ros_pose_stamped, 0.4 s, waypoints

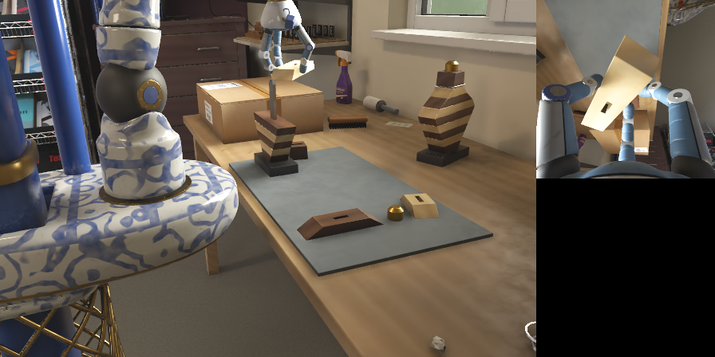R 415 228 289, 8 10 -99, -79 62 0, 46, tips 0 -43 146, 18 17 143, -19 17 144. Base. Camera 28 -791 431, 29 89 -36, 94 -33 -4
pose: {position: {x: 0.4147, y: 0.2277, z: 0.2888}, orientation: {x: -0.436, y: 0.897, z: 0.029, w: 0.060}}
gripper: {position: 0.0462}
thumb: {thumb_x: 0.0000, thumb_y: -0.0432, thumb_z: 0.1464}
index: {index_x: 0.0179, index_y: 0.0170, index_z: 0.1435}
middle: {middle_x: -0.0189, middle_y: 0.0169, middle_z: 0.1438}
base: {forward: 0.0000, left: 0.0000, turn_left: 0.000}

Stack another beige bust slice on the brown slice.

pose: {position: {x: 0.3796, y: 0.2940, z: 0.3051}, orientation: {x: -0.651, y: 0.754, z: 0.055, w: 0.060}}
gripper: {position: 0.0316}
thumb: {thumb_x: 0.0000, thumb_y: -0.0227, thumb_z: 0.1413}
index: {index_x: 0.0129, index_y: 0.0020, index_z: 0.1385}
middle: {middle_x: -0.0139, middle_y: 0.0029, middle_z: 0.1389}
base: {forward: 0.0000, left: -0.0001, turn_left: 0.000}
